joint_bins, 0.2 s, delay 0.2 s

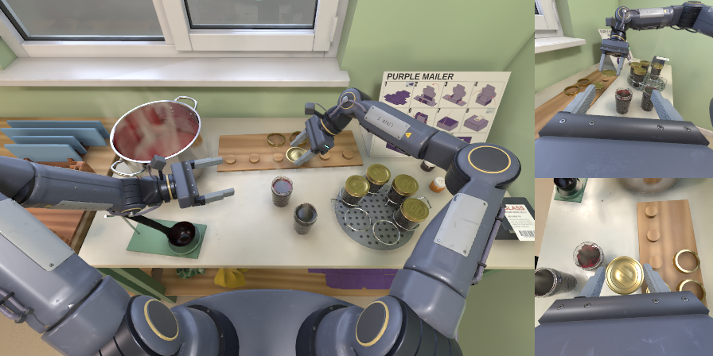R joints 31 68 60 71 140 -67 -73, 577 -93 145, -6 60 -80, 99 10 1, 66. L joints 37 37 16 121 73 57 20, 436 113 214, 36 -92 -15, -93 -36 0, 96. Torso joints 572. Base. Head 0 54. Camera 46 0 755, 58 0 -82, 0 -100 0

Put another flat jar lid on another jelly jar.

128 128 128 128 128 128 127 145 128 128 128 128 128 128 128 223 128 128 128 128 128 128
